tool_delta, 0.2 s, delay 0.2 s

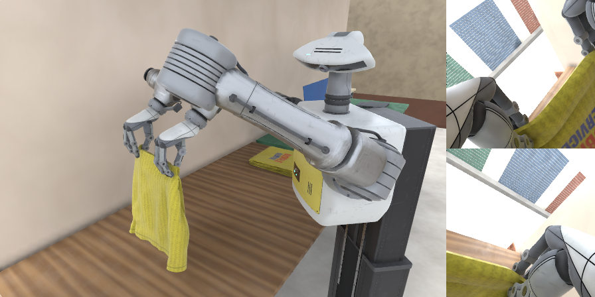R -285 349 874, -12 99 -6, -88 -13 -46, 3, tips 16 34 135, 26 54 136, 2 53 136, -11 49 130. L -161 349 738, -12 99 -6, 87 13 47, 5, tips 16 -34 135, 26 -54 136, 6 -56 135, -11 -53 132. Base. Camera 741, -1 36 93, 100 2 0

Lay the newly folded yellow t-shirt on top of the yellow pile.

R515466492502499512497t505540483i493479489m503489494r500498499 L478515496499501513495t505460482i493522489m500511494r500505497 B500500500
